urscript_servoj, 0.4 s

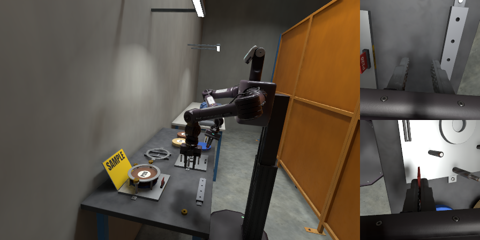R joints 78 21 -112 125 -72 -40 101, 301 -29 102, 25 10 -96, 97 1 26, 2. L joints 95 79 -115 112 -71 -7 33, 379 372 133, 0 0 -100, -100 0 0, 34. Torso joints 864. Base. Camera 276 1264 624, 19 -95 -25, -98 -21 7
servoj([1.3685, 0.3594, -1.9526, 2.1868, -1.2492, -0.6923, 1.7585]) # right
rq_move(250) # right
servoj([1.6540, 1.3739, -2.0028, 1.9633, -1.2353, -0.1153, 0.5690]) # left
rq_move(177) # left
set_torso([0.864])
set_base([0.000, 0.000, 0.0000])

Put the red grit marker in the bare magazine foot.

servoj([1.3911, 0.0082, -2.0004, 1.9887, -1.2508, -0.6721, 1.9401]) # right
rq_move(255) # right
servoj([1.6536, 1.3699, -2.0029, 1.9657, -1.2361, -0.1167, 0.5751]) # left
set_base([0.000, 0.000, -0.0002])
